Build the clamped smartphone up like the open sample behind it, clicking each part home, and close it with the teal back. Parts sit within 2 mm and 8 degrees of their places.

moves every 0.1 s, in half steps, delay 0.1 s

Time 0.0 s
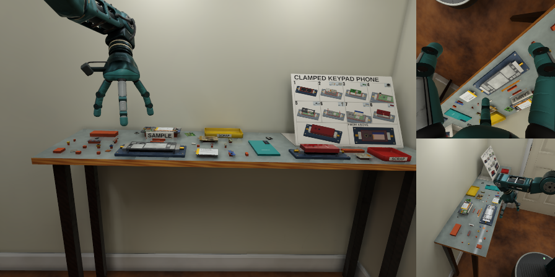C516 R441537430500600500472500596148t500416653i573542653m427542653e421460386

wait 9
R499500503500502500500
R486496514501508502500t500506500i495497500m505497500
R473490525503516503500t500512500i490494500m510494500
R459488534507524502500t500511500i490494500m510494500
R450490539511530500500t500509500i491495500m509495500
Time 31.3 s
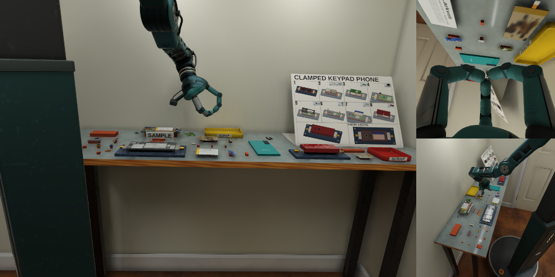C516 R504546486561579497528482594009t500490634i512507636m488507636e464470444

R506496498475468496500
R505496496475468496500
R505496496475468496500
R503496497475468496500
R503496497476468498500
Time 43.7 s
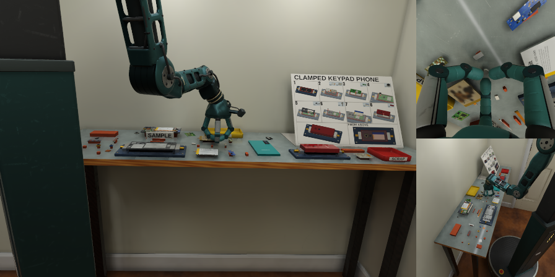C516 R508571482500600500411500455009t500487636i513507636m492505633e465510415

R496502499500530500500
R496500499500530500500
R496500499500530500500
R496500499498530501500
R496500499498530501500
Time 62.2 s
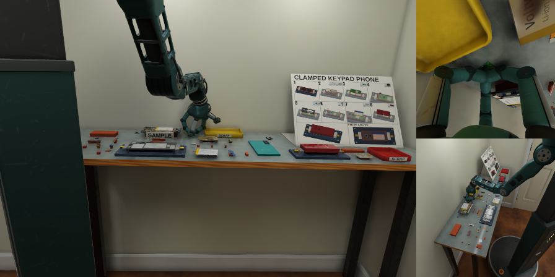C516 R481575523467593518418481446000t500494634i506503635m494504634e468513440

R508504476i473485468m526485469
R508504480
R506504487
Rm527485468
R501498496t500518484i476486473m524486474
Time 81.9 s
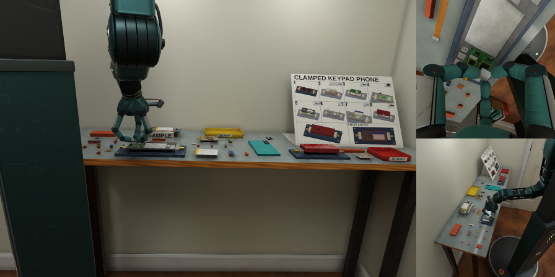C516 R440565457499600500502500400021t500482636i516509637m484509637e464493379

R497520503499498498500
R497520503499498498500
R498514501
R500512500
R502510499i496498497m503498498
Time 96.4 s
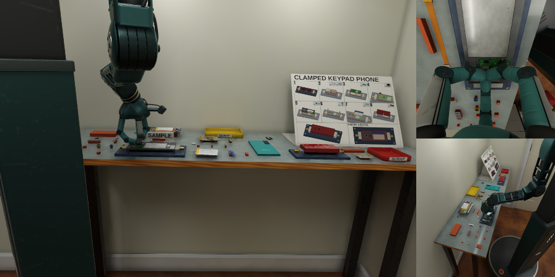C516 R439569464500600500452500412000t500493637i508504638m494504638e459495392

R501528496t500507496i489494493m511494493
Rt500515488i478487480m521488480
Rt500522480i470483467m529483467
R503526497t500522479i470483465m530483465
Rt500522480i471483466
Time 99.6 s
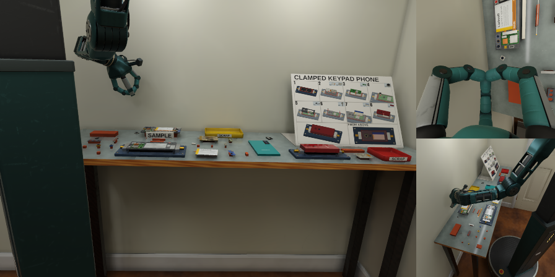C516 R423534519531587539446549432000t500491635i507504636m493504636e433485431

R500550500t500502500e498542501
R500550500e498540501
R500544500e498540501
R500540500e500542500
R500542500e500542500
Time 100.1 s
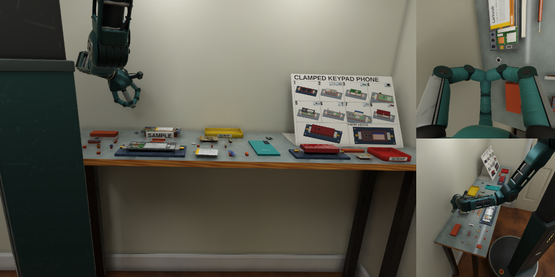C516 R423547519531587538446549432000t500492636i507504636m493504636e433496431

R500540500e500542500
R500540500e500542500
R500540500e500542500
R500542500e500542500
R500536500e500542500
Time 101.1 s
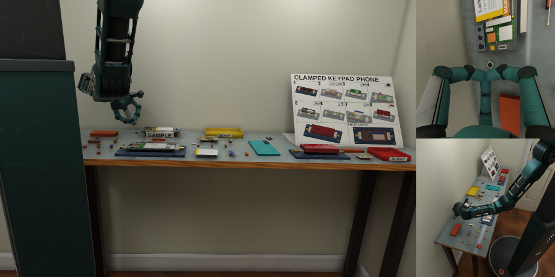C516 R423563519531587538446549432000t500492636i507504636m493504637e433514431

Rm503498498
R503504501
R507518508502500499500
R509530514
R511536517
R510534516
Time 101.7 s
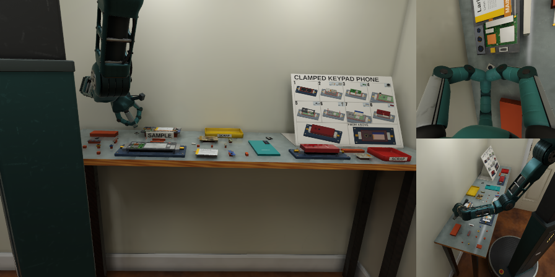C516 R424566521531586539446550432000t500492636i507504636m493504637e433514432

R508526510
R506520504t500502499
R503516501
R501514502
hold
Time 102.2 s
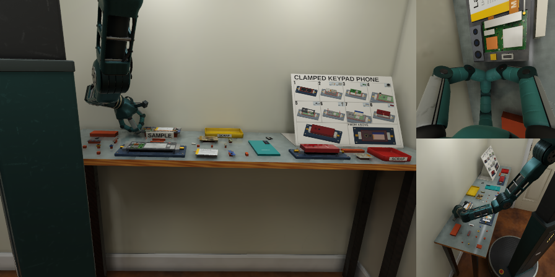C516 R426573523531587539446550432000t500492636i507504636m493504637e432512436

R499506496
R497506486
R494506477
R492506473
R494506477
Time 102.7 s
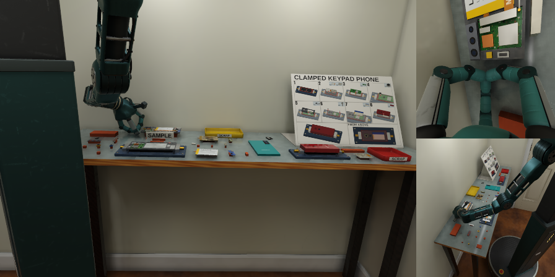C516 R425574521531586540446550433000t500492636i507504636m493504636e432513434

R495502487
R498498494
R499492498
R500488500
hold
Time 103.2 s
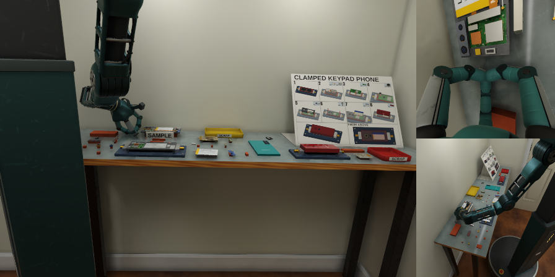C516 R424574518531586539446550432000t500492636i507504636m493504637e433514432

hold
R500498500
R500482500t500500499i498499499m501499499
R500468500t500493501i504503500m495503500
R500462500494498502500t500487501i510506500m488507500
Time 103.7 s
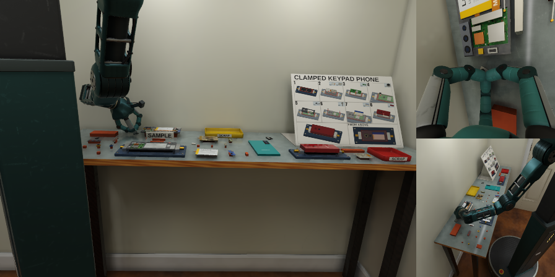C516 R424571518531587539446550432000t500492636i507504636m493504637e433514431

R499466498488496507500t500487501i512507501m487507500
R499478498481496511500t500492500m491505500
R499490498476494515500i504502500
R500492500474490516500
R499492498473490518500t500501500m501500500
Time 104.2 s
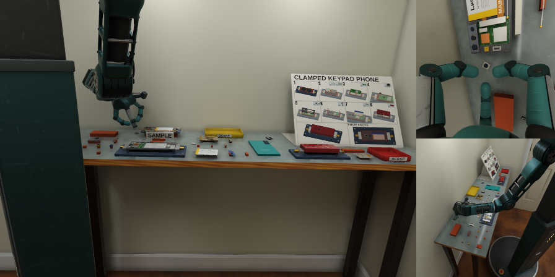C516 R423565517523593528445537425027t500478636i519511637m481511636e435515432

R499492498473490518500t500501500
R499492498473490518500
R497494499476490517500
R498496501482492515500
R499506498489496510500m501500500
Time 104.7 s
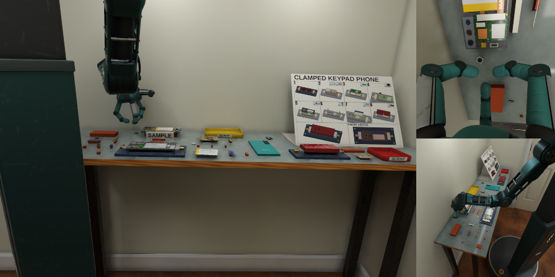C516 R422563516506600506449508414026t500479636i518511636m481511636e438512438

R500514500493498505500
R499512498
hold
hold
hold
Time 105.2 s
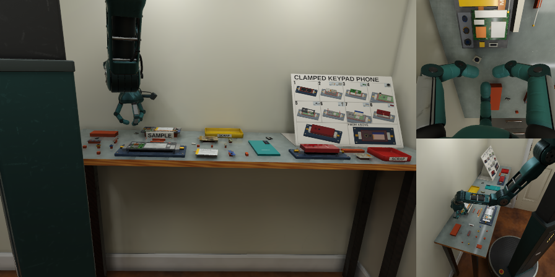C516 R422565516501600500451501413026t500479636i518511636m482510636e439511440

R502512506502500495500
R505522513503500490500
R504528516504502488500
R504530516503502486500
R505526513504500488500
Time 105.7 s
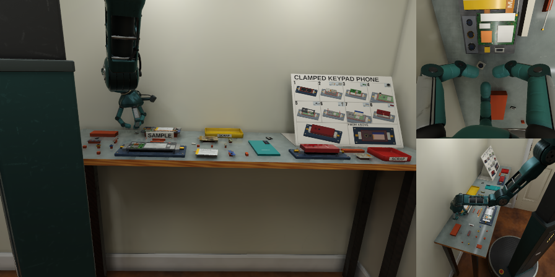C516 R423569518507600502451505413026t500479636i518511636m482510636e437510441

R505522509504500492500
R503520503
R503518501
R503512501
hold
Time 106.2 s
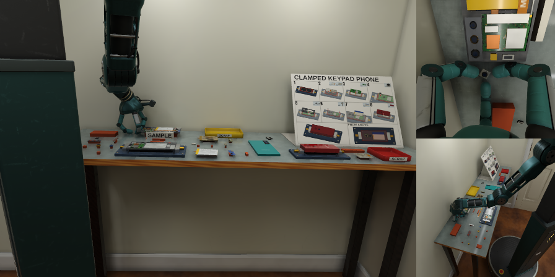C516 R424575520513599504451510413026t500479636i518511636m482510636e435508444

R500500500
Rt500502500i498499500m502499500
Rt500505500i496498500m504498500
hold
Rt500504500i496498500m504498500
Rt500504500i496498500m504498500
Rt500504500i496498500m504498500
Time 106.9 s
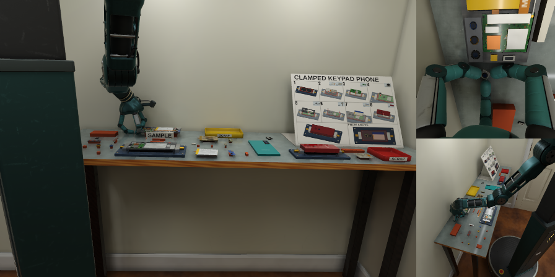C516 R424575520513599504451510413017t500484636i515509636m486508636e435508444

Rt500504500i496498500m504498500
Rt500500499i498499498m502499498
Rt500502497i495497495m504497496
R500500500499500498500
R500500500
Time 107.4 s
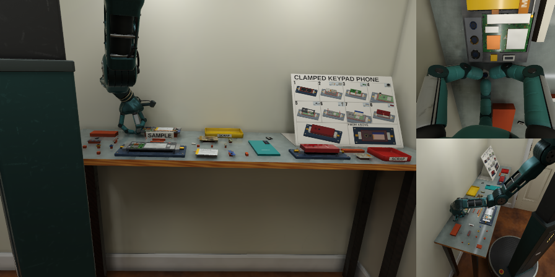C516 R424575520513599504451510413013t500486636i514508637m487507637e435508444

hold
hold
R500498500
R500490500e500492500
R500476500e500476500
R500460500e500464500
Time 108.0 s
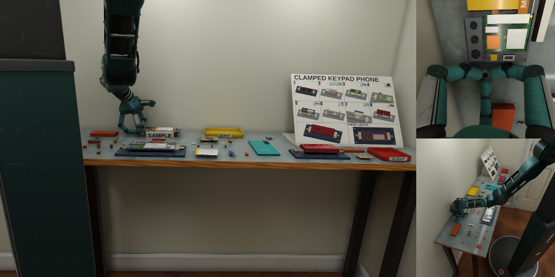C516 R424575520514599504451510413013t500486636i514508637m487507636e435507444

R500448500e501460497
R501452497e501460497
R501456497e502458499
R500458500e500456500
R500458500e500456500
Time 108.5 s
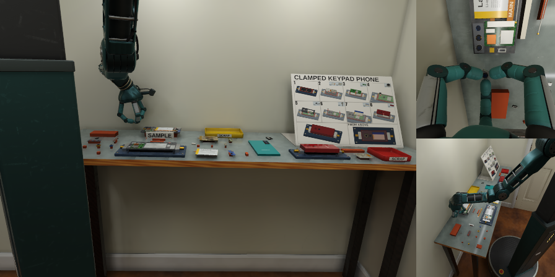C516 R424563520514599504451510413013t500486636i514508637m487507636e435497444

R500466500e499456503
R500480500e499466503
hold
hold
hold
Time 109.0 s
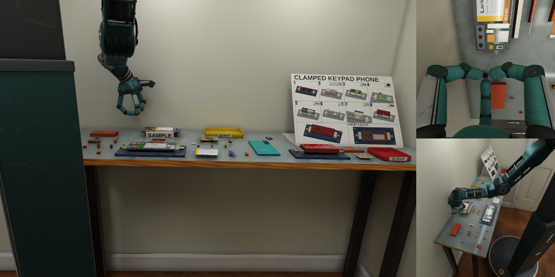C516 R424555520514599503451510413013t500486636i514508637m487507636e435488444

hold
R501498497
R505500483499496503500
R509504467499490503500
R514508446497484503500
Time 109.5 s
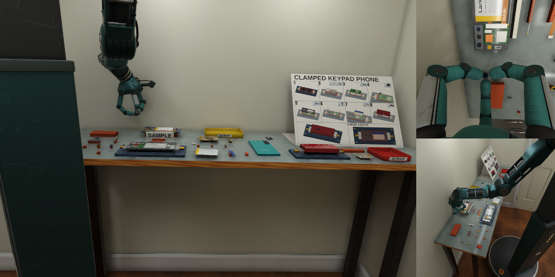C516 R425556518513599503453509412013t500486636i514508637m487507636e436489442

R517508430495480504500
R520510414496474506500
R523512404496472508500
R524512402496470508500t500501499i494497496m505498497
R524510404496470506500
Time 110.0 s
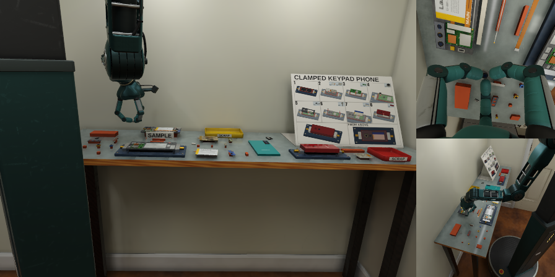C516 R429558497507600503473504404013t500486636i514508637m487507636e446501421

R523512404496472506500
R522512409496472508500m505498497
R520510420496476506500m505498497
R515508437498480505500m505498497
R509514461497488503500t500501500m505498497
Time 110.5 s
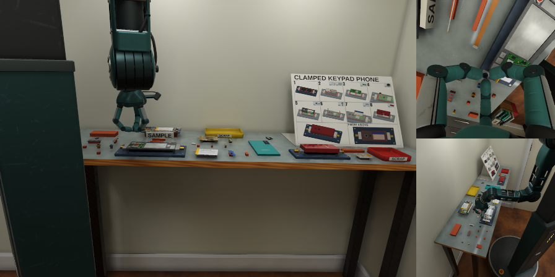C516 R435561473501600501497501400013t500486636i514508637m487507636e458505395

R505520479499494503500m505498497
R502514493m505498497
Rm505498497
R500500500m505498497
Rm505498497
R500502500m505498497
R498510501499500498500m505498497
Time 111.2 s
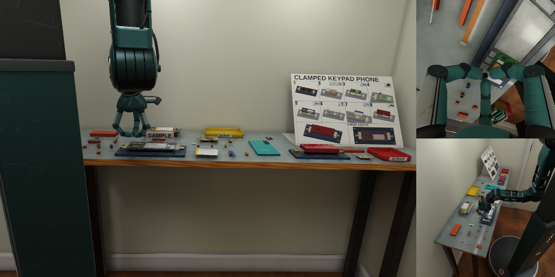C516 R436564469499600500502500400013t500486636i514508637m487507636e460505389

R497518503m505498497
R499520503m505498497
R498516501m505498497
R500512500m505498497
R500510500500498500500i495498497m504499498
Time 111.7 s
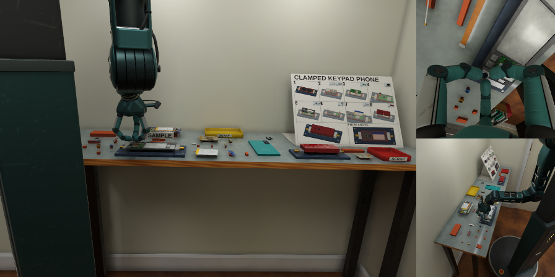C516 R435568469500600500502500400013t500486636i514508637m487507636e460505390

Ri498499499m501500499
R500502500t500499500i501500500m499500500
Rt500498500i501501500m499501500
Rt500497500i502501500m498501500
Rt500497500i503501500m497502500
